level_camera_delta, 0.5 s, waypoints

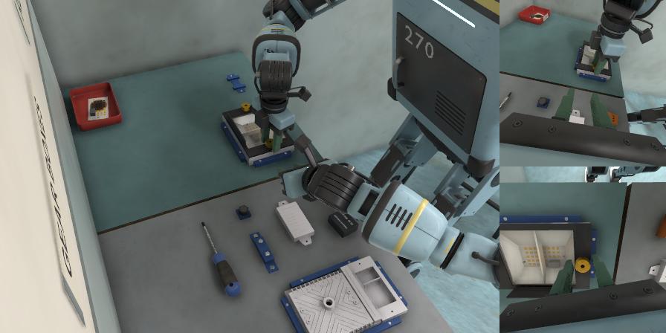R 73 823 873, 0 100 0, 59 0 -80, 35. L 104 740 696, -34 57 75, 92 1 40, 30. Base. Camera 873, 2 72 69, 100 -2 0

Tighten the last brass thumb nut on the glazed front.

R501499499499371499500 L500500500
